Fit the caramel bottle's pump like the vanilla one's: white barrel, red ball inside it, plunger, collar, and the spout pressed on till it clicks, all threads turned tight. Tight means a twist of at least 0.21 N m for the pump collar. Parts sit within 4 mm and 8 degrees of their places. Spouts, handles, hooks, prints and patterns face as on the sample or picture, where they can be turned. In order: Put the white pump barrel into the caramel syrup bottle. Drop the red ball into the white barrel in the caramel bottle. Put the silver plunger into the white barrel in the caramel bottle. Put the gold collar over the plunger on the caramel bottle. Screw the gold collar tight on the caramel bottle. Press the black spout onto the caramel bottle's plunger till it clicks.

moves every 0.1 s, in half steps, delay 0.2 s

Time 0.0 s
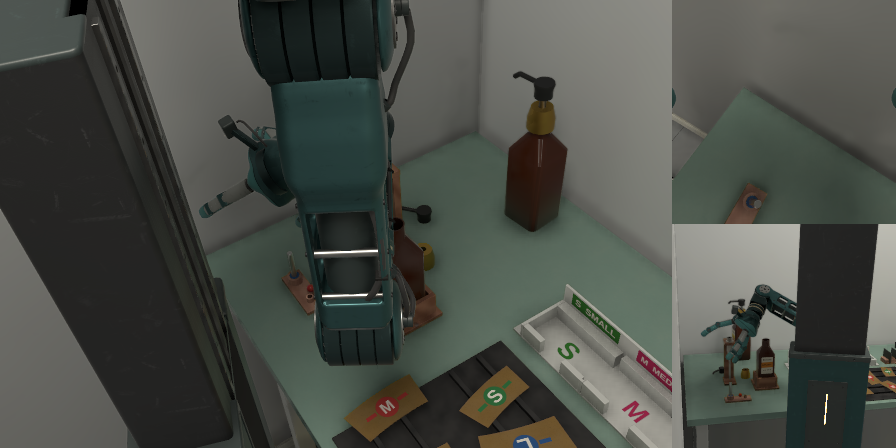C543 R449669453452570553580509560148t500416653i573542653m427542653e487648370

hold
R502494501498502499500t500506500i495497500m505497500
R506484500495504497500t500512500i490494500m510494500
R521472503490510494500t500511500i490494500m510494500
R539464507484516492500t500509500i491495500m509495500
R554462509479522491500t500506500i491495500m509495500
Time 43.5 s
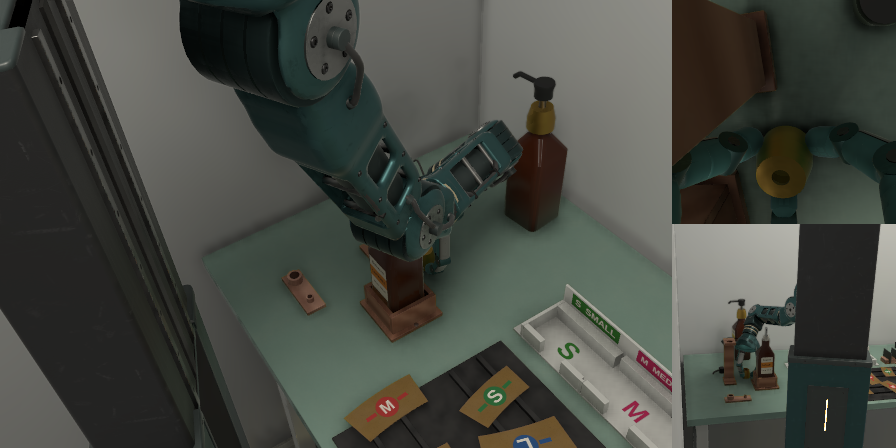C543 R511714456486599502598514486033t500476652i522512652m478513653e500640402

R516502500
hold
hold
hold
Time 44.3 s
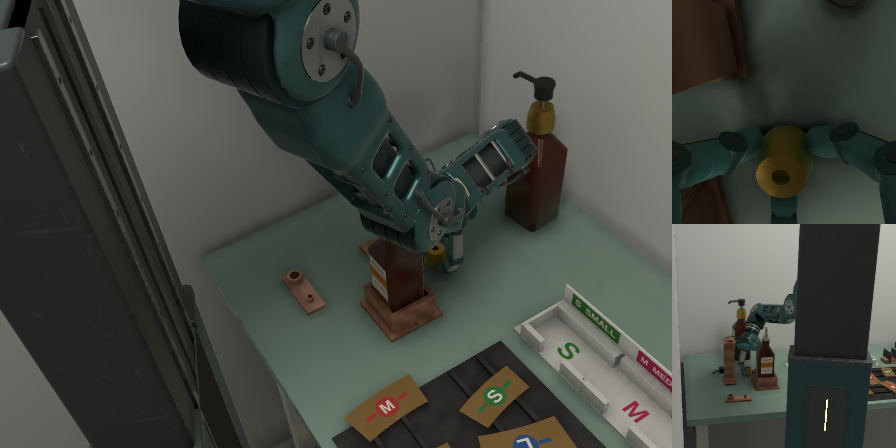C543 R515714456486599502598514486034t500475652i522513652m478513653e502638403

Rt500498500i502501500m498501500
Rt500497500i502501500m498501500
Rt500495500i504502500m496502500
hold
hold
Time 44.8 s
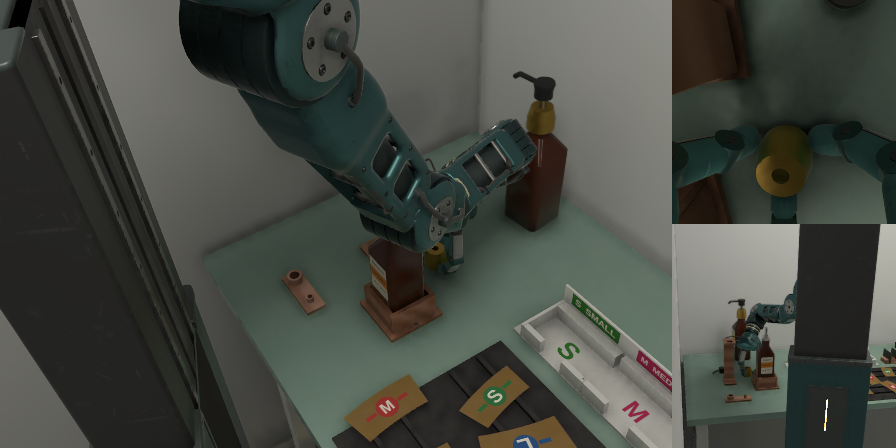C543 R514714456486599502598514486040t500472653i524514653m476514653e502638403

hold
R500500500501500498500
R500500500499500494500
R498500499498502490500
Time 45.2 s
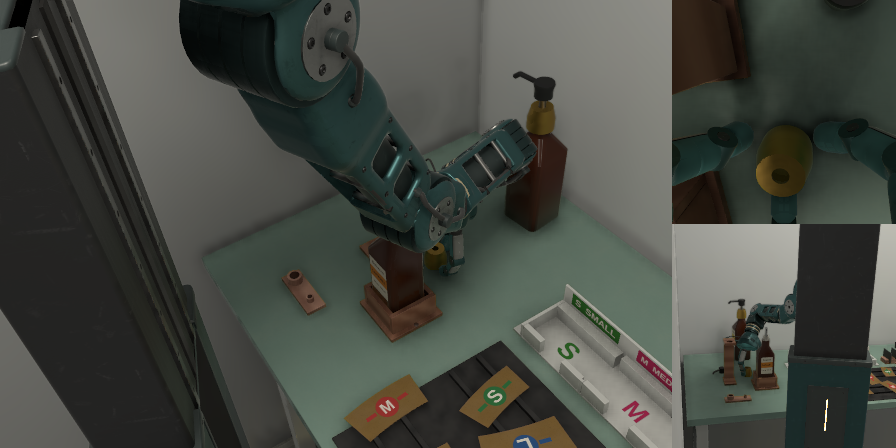C543 R515714456486599502598514486046t500468653i527516653m473516653e502639403

R497498500497502485500
R497498500498502483500
R497500500499500486500
R499500502499500492500
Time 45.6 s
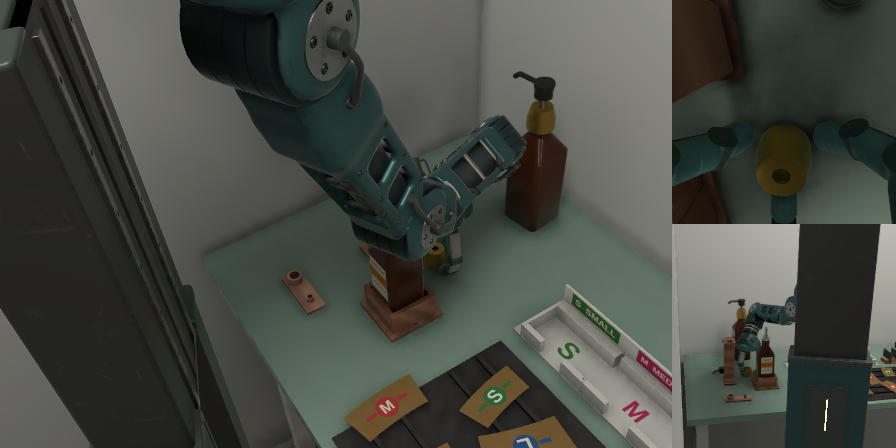C543 R514714456494600501599506484046t500468653i527516653m473516653e499640401

hold
hold
hold
Rt500506500i495497500m505497500
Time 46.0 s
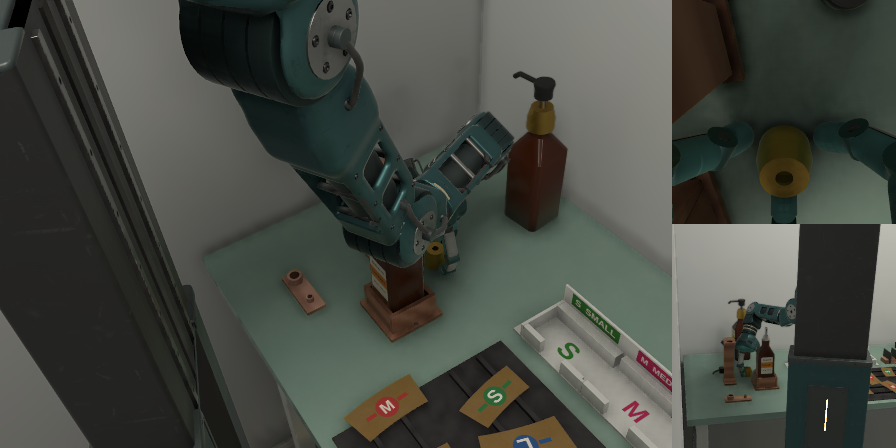C543 R514714456500600500599500484046t500468653i527516653m473516653e497641400

hold
Rt500506500m505497500
Rt500506500i495497500m505497500
Rt500506500i495497500m505497500
Rt500503499i496498499m505497498
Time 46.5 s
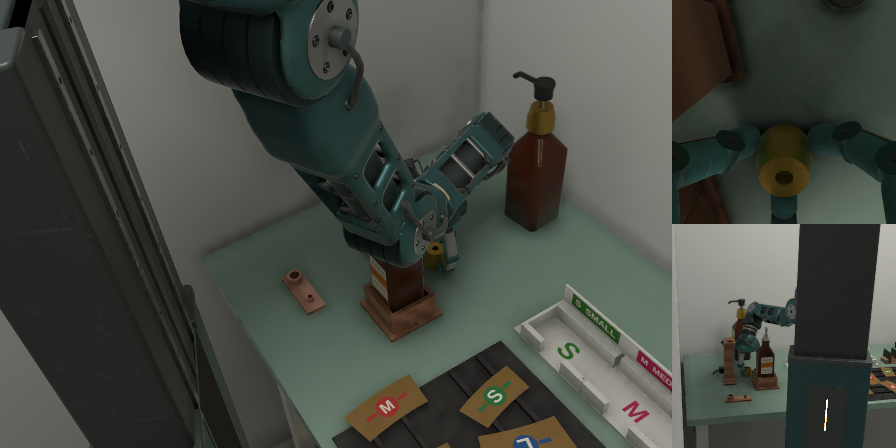C543 R514714456500600500599501484036t500474653i523513653m477513653e497641400

Rt500508496i490494495m511493494
Rt500513493i483490490m518490490
Rt500515493i482490490m518489490
hold
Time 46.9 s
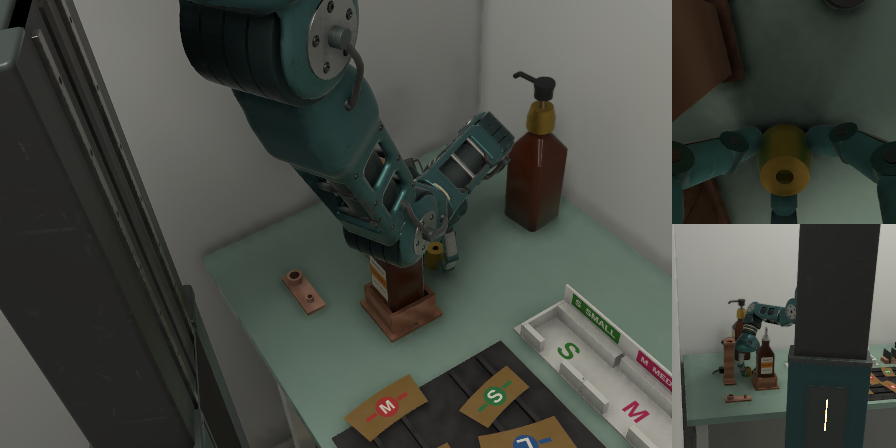C543 R514714456500600500599501484033t500476653i522512653m479512653e497641400

hold
R498496499
R498484499e498484499
R500468500e498466499
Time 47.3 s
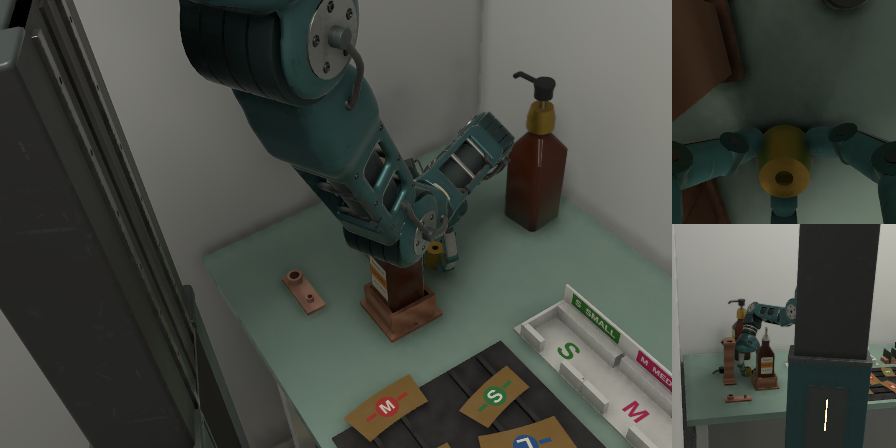C543 R514714456500600500599501484031t500476652i521512652m479512652e497641400

R502454501e500456500
R501452498e498458499
R500456500e498458499
R500470500e502462501
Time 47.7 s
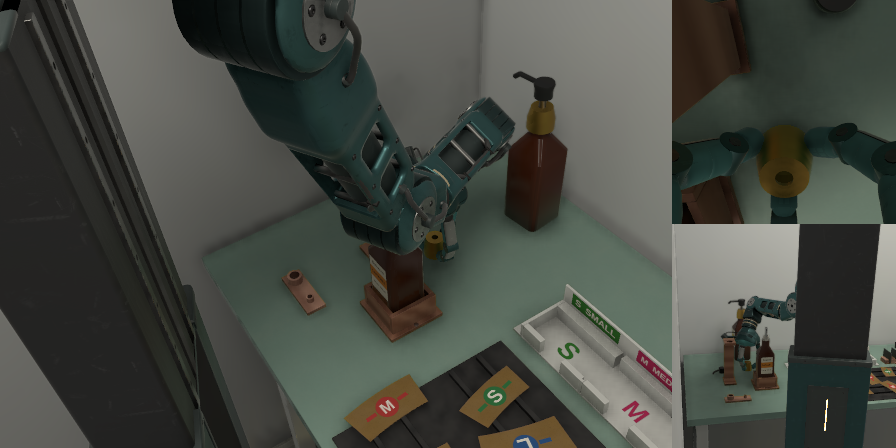C543 R514707456500600500599500484031t500476652i521512652m479512652e497636400

hold
hold
hold
hold
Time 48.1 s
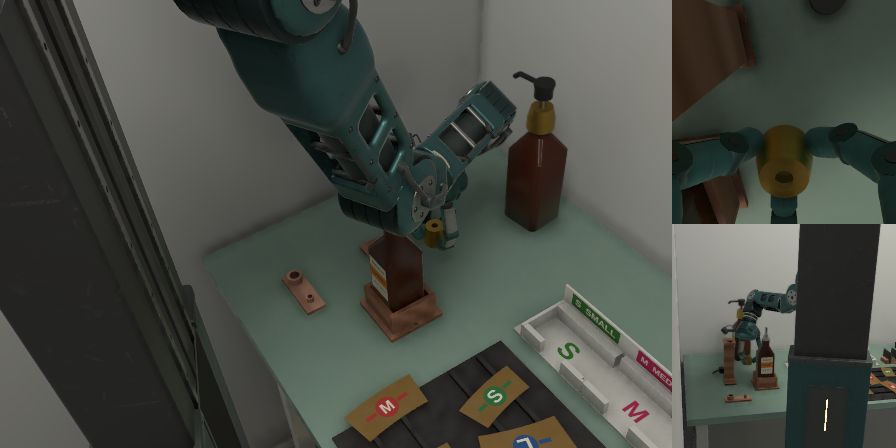C543 R514702456500600500599501484031t500476652i521512652m479512652e497628400

hold
R501492498503502497500
R501480498507504495500
R508464496515510491500
R513452493520514491500
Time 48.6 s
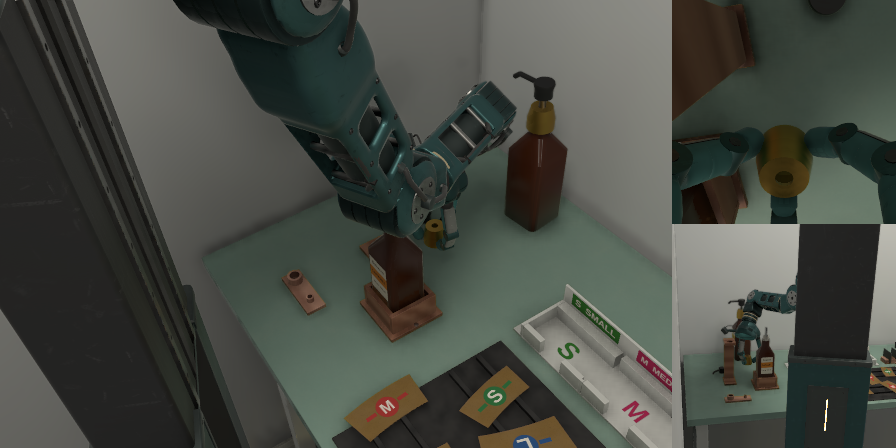C543 R514701456500600501599500484031t500476652i521512652m479512652e496629399

R522442489524520489500
R530438488526524490500
R540440489523526491500
R546442488522530492500
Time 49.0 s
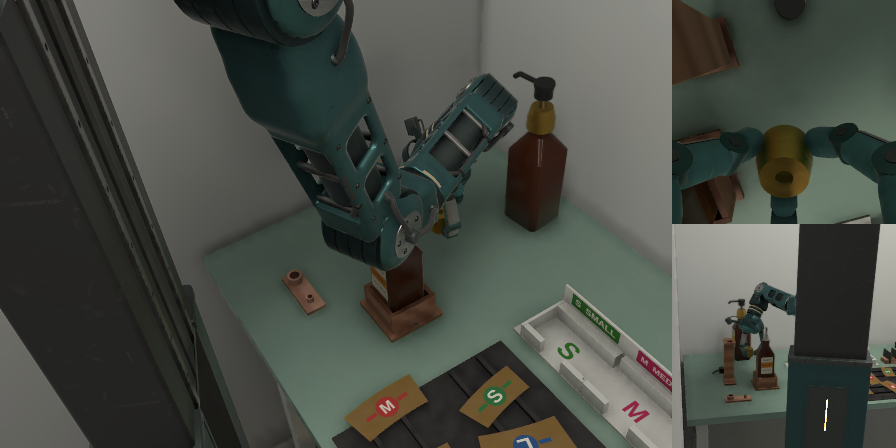C543 R517692456507599514596496474031t500476652i521512652m479512652e491633390

R549444488519532495500
R551446488517534498500
R554446487513536500500
R555448486509536502500
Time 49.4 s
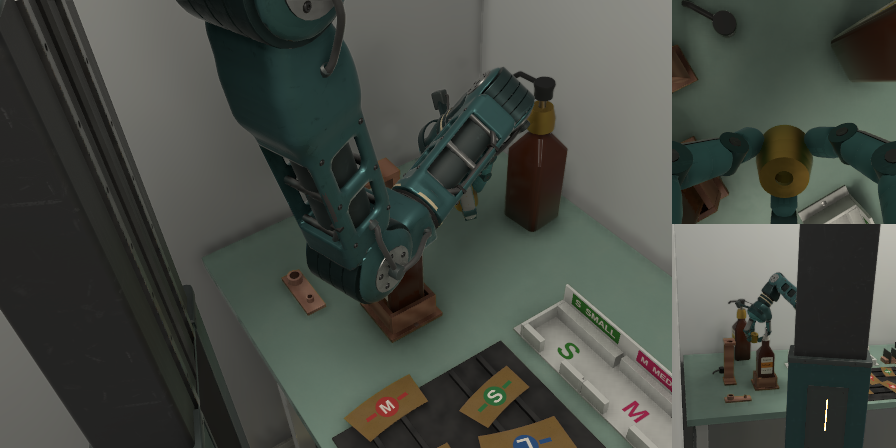C543 R528678453518594528587498451031t500476652i521512652m479512652e488635381

R560450487505536504500
R561452488503536505500
R563450486502538507500
R565450486502538507500
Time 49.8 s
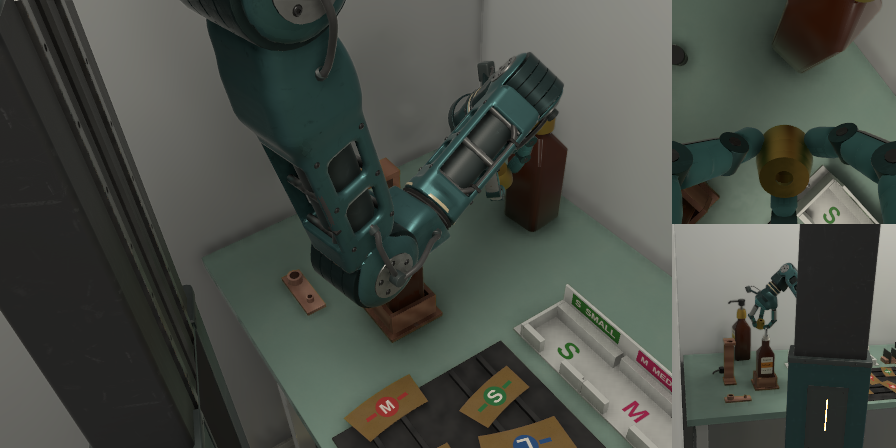C543 R538668450523593529574503433031t500476652i521512652m479512652e490634381

R569448484502538507500
R575446484503536505500
R576446482502532504500
R571452483503526503500
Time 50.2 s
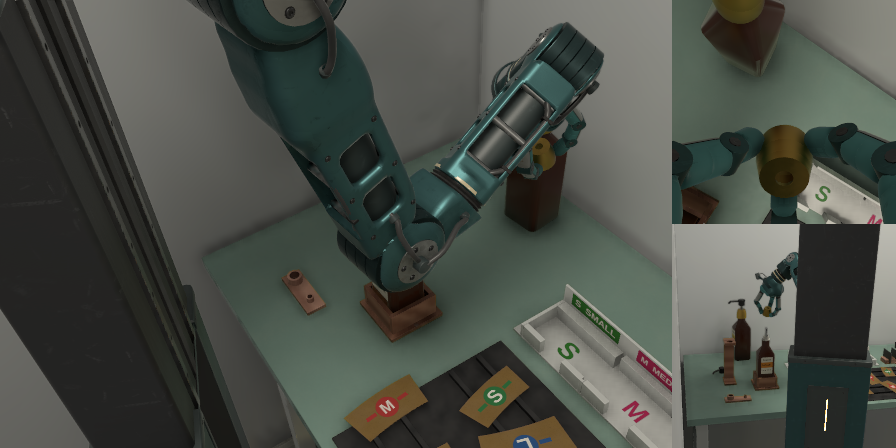C543 R554656447525594523550508414031t500476652i521512652m479512652e500632386

R554464487503518503500
R535478492502510501500
R515490497
R504496498501502498500
